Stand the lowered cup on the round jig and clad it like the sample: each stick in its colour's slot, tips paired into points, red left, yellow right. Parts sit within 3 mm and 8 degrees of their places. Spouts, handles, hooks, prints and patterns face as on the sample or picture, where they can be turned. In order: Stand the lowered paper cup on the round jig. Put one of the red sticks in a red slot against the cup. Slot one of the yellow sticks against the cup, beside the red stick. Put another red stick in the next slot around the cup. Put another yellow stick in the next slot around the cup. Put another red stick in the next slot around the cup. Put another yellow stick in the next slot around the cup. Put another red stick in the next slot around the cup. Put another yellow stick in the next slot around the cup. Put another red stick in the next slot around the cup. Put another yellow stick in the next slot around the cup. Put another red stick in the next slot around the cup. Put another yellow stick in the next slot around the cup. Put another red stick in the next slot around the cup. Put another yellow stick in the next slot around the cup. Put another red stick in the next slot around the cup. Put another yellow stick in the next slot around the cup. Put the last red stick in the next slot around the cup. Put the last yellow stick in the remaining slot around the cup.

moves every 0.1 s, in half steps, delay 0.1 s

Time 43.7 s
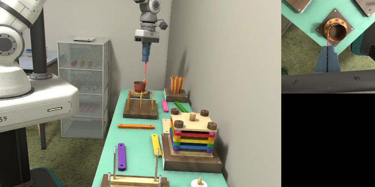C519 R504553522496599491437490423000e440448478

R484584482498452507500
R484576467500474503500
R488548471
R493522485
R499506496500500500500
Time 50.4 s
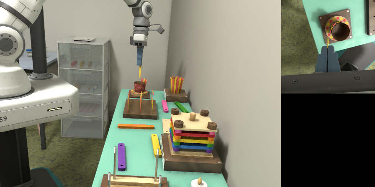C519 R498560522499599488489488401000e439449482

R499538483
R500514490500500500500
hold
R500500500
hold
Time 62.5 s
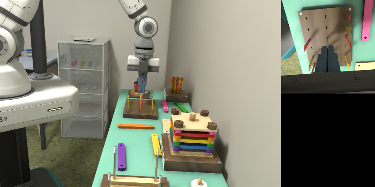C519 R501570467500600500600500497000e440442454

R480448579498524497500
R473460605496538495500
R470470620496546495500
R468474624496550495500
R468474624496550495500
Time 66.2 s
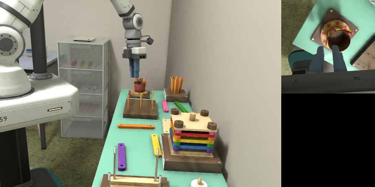C519 R494568515508599491563488423016e436446479

R543480386503440510500
R547494372503432510500
R549500368505428509500
R550504369505428509500
R545520379505438506500
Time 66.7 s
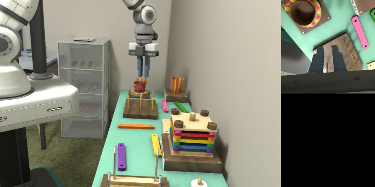C519 R504563488503600496593496462016e438442464

R537538398504450505500
R524552436502470503500
R510554474
R503536498
R500516500
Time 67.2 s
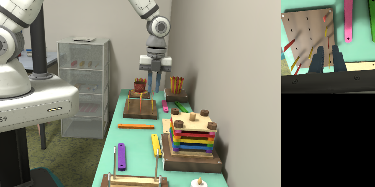C519 R511572467500600501600500497016e448447455

hold
R498500501
hold
hold
R500500500500500500485
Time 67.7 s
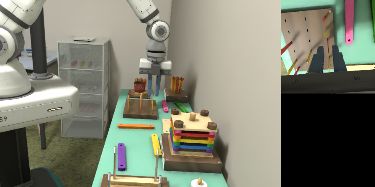C519 R511574467500600500600500497016e449447455

hold
hold
hold
R500494500
R500470500
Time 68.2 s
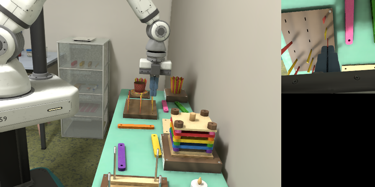C519 R511574467500600500600500497001e449447455

R500438500
R498402504499504498500
R493384511499510498500
R476394541498518497500
R457426574498524494500
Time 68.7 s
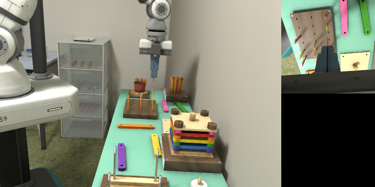C519 R510554469501600500600499493000e439441454

R442468604497528492500
R435500614498530494500
R433518619498530494500
R434524620498530494500
R434524620499530493500
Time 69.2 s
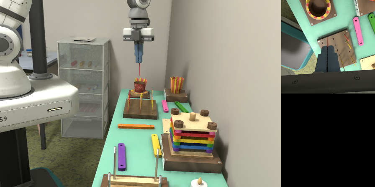C519 R496549495507600496595493469000e426436461

R442534614499528493500
R471558583501524494500
R504580548502520496500
R529582508502514499500
R533564490
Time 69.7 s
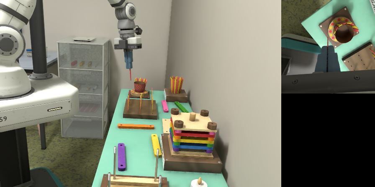C519 R488563516510599494585488449000e428441475

R523536487
hold
hold
hold
hold
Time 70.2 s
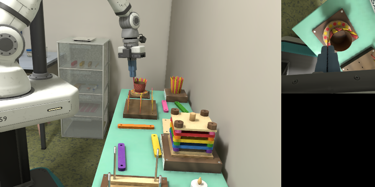C519 R492569514510599494585488448000e434445478

R503502498
R503508495
R503514495
R503516498
R504516499
R502518499
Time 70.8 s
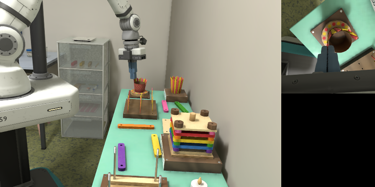C519 R493571514510599494585488448000e435446478

R502512499
hold
R500500500
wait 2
R500500500500500500515
hold
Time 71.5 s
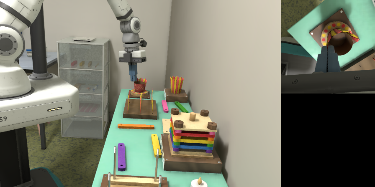C519 R493574513510599494585488448000e437447479

hold
hold
R498488501
R497466502
R498458484500496500500
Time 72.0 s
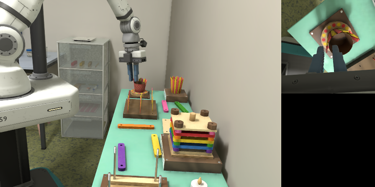C519 R493573513510599493585488448016e436447479

R503468452500486503500
R512484417501476507500
R518492392502470509500
R520496380502466509500
R520496376502464509500
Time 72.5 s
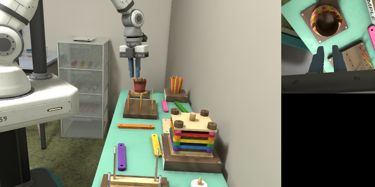C519 R494567499508600496591491461016e434442469

R518496377502462509500
R518496377503462508500
R517504388502468506500
R515518409501476504500
R510532441500484503500
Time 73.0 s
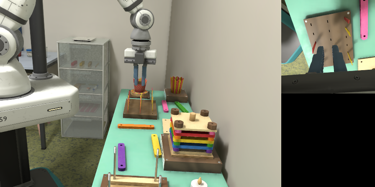C519 R499566469502600500599498490016e436439454

R505542474
R501538494
hold
hold
R498498501500500500500
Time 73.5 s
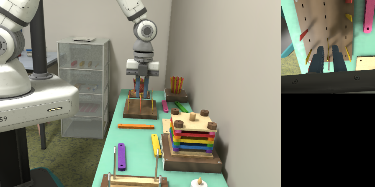C519 R500574461500600500600500497016e442443452

hold
R500500500500500500485
hold
hold
hold
